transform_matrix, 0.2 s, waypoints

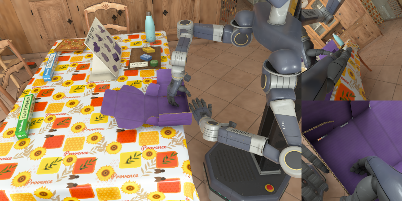R 405 -33 799, -51 -15 -85, 81 24 -53, 66, tips 16 8 126, 20 88 126, 4 92 125, -12 95 122, -28 96 107. L 325 81 751, 2 -48 -88, -3 88 -48, 30, tips 55 -104 74, 27 -144 97, 4 -154 102, -18 -145 97, -40 -123 84. Base. Camera 536 952 1593, 3 -78 -62, -100 3 -8
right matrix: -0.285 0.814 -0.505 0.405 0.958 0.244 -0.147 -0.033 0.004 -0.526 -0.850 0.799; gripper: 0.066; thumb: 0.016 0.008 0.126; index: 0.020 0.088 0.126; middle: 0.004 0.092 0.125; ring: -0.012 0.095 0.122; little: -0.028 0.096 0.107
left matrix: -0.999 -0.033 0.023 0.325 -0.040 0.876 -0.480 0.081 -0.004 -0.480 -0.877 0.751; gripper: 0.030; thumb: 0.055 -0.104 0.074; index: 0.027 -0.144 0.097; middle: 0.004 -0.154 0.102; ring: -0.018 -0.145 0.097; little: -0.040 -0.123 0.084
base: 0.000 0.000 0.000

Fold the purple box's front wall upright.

right matrix: -0.307 0.799 -0.517 0.404 0.952 0.259 -0.164 -0.036 0.003 -0.542 -0.840 0.793; gripper: 0.065; thumb: 0.015 0.009 0.126; index: 0.020 0.089 0.126; ring: -0.012 0.091 0.122; little: -0.028 0.093 0.108
left matrix: -0.999 -0.041 0.024 0.327 -0.047 0.876 -0.480 0.082 -0.001 -0.481 -0.877 0.751; thumb: 0.056 -0.103 0.075; middle: 0.004 -0.154 0.101; ring: -0.017 -0.144 0.098; little: -0.044 -0.124 0.082
